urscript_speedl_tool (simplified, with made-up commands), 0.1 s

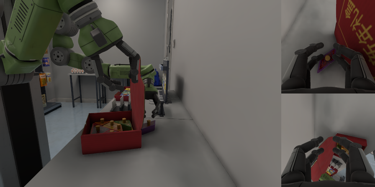R -39 54 384, 44 85 29, -85 50 -17, 24, tips 18 -20 146, 18 20 147, -18 20 147, -18 -20 146. L 38 237 637, 0 65 -76, -100 1 1, 24, tips 18 20 146, 18 -20 147, -18 -20 146, -18 20 147. Base. Camera 1083, 0 23 97, 100 -1 0

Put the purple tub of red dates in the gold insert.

right: speedl(in_tool([-0.001, 0.003, -0.003, 0.00, 0.00, 0.00]), a=5)
right: rq_move(207)
right: set_thumb([0.000, 0.000, 0.000])
right: set_index([0.000, 0.000, 0.000])
right: set_middle([0.000, 0.000, 0.000])
right: set_ring([0.000, 0.000, 0.000])
left: speedl(in_tool([-0.058, 0.010, 0.049, 0.04, 0.00, -0.01]), a=5)
left: rq_move(207)
left: set_thumb([0.000, 0.000, 0.000])
left: set_index([0.000, 0.000, 0.000])
left: set_middle([0.000, 0.000, 0.000])
left: set_ring([0.000, 0.000, 0.000])
set_base([0.000, 0.000, 0.00])
